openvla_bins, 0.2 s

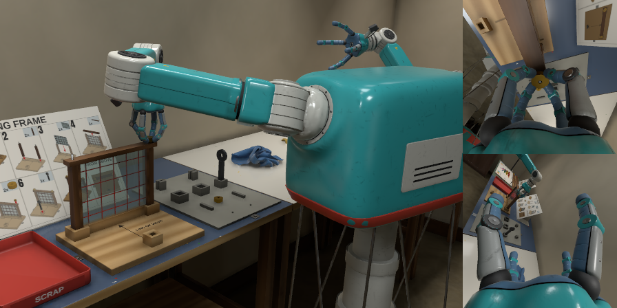R 331 -349 1662, -89 17 -43, -46 -35 82, 126, tips 0 -73 123, 72 0 123, 0 72 123, -72 0 123. L -222 -45 1373, -4 95 30, -97 -10 21, 21, tips 0 17 122, 17 0 123, 0 -17 122, -17 0 123. Base. Camera 599, 4 -95 -30

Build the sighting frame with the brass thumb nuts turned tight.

128 128 128 128 128 128 255 128 128 128 128 128 128 128 128 128 128 128 128 128 128 128 125 203 151 12 128 128 128 128 128 128 128 128 128 128 128 128 128 128 128
